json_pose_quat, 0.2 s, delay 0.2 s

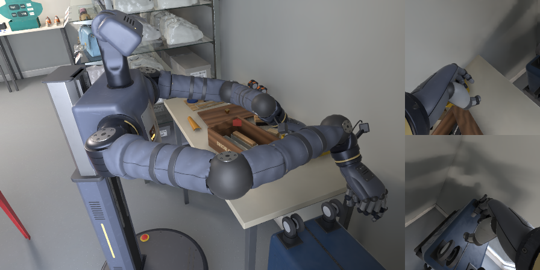R 700 -281 147, 0 0 -100, 60 -80 0, 30, tips 15 16 124, 15 78 126, 6 44 74, -10 40 66, -22 39 60. L 600 -15 139, 9 3 -100, -97 -21 -9, 22, tips 15 -21 124, 15 -73 125, 7 -44 74, -10 -40 66, -22 -39 59. Base. Camera 352 -819 727, -7 84 -53, 100 4 -6
{"right": {"position": [0.700, -0.281, 0.147], "rotation": [0.000, 0.950, 0.313, 0.001], "gripper": 0.030, "thumb": [0.015, 0.016, 0.124], "index": [0.015, 0.078, 0.126], "middle": [0.006, 0.044, 0.074], "ring": [-0.010, 0.040, 0.066], "little": [-0.022, 0.039, 0.060]}, "left": {"position": [0.600, -0.015, 0.139], "rotation": [0.041, -0.777, 0.628, -0.023], "gripper": 0.022, "thumb": [0.015, -0.021, 0.124], "index": [0.015, -0.073, 0.125], "middle": [0.007, -0.044, 0.074], "ring": [-0.010, -0.040, 0.066], "little": [-0.022, -0.039, 0.059]}, "base": [0.000, 0.000, 0.000]}

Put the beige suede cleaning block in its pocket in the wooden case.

{"right": {"little": [-0.021, 0.039, 0.060]}, "left": {"position": [0.596, 0.084, 0.140], "rotation": [0.032, -0.833, 0.552, -0.014], "gripper": 0.024, "thumb": [0.015, -0.020, 0.124], "ring": [-0.010, -0.041, 0.065], "little": [-0.021, -0.039, 0.059]}}
